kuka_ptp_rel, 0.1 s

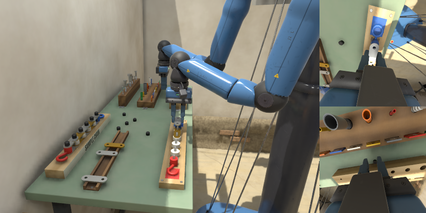R joints 49 9 97 0 -106 -34, 348 -521 68, 0 1 -100, -25 -97 -1, 27. L joints -44 5 103 0 -108 -59, 355 -49 75, 0 0 -100, -97 22 0, 24. Torso joints 779. Base. Camera 522 777 452, -11 -93 -36, -99 11 1

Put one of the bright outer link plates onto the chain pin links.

R: PTP_REL {A1 0.11, A2 0.02, A3 -0.06, A4 0.02, A5 0.03, A6 -0.10}
L: PTP_REL {A1 -0.05, A2 0.02, A3 -0.02, A4 -0.02, A5 -0.01, A6 0.04}
L: GRIP(0.0)
